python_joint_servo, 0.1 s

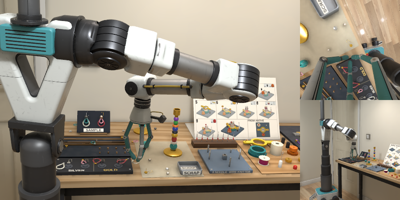R joints 48 73 -84 143 57 -79 -66, 309 -256 55, -5 2 -100, -74 67 5, 11, tips 0 -12 199, 10 6 199, -10 6 199. Torso joints 461. Base. Camera -911 -409 720, 94 9 -33, 12 -99 7
arm.servo_j([0.832, 1.265, -1.473, 2.490, 0.991, -1.386, -1.147])
arm.gripper.move(0.011)
arm.move_thumb(0.000, -0.012, 0.199)
arm.move_index(0.010, 0.006, 0.199)
arm.move_middle(-0.010, 0.006, 0.199)
torso.move(0.461)
base.move(0.000, 0.000, 0.000)

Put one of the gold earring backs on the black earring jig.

arm.servo_j([0.790, 1.372, -1.466, 2.488, 0.984, -1.309, -1.062])
arm.gripper.move(0.010)
arm.move_thumb(0.000, -0.011, 0.199)
